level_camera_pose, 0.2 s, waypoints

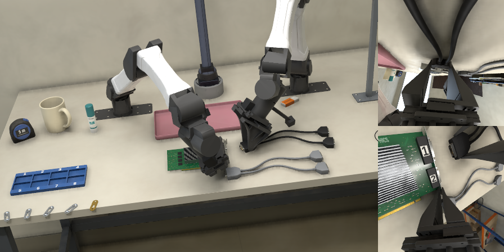R 11 897 1266, 49 86 16, 87 -50 0, 6. L 83 902 1345, -64 74 -20, 30 -1 -95, 39. Camera 916, -5 52 85, 99 10 0
R503724567549586516587450500006 L521725586436574480530499405039

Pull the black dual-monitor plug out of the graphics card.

R503724567549586515587450500000 L521725586437575478532499405029
